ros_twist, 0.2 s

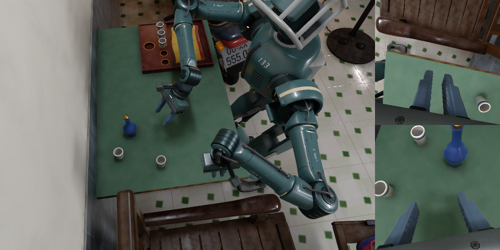R 490 103 112, 55 20 -81, 36 -93 1, 58. L 331 382 170, 0 1 -100, 100 0 0, 16. Base. Camera 487 718 1067, -8 -51 -86, -99 14 1

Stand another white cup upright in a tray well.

right_twist: {linear: {x: 0.019, y: 0.227, z: -0.021}, angular: {x: -0.01, y: -0.03, z: 0.18}}
right_gripper: {position: 0.058}
left_twist: {linear: {x: 0.000, y: 0.000, z: 0.000}, angular: {x: 0.00, y: 0.00, z: 0.00}}
left_gripper: {position: 0.016}
cmd_vel: {linear: {x: 0.000, y: 0.000}, angular: {z: 0.00}}
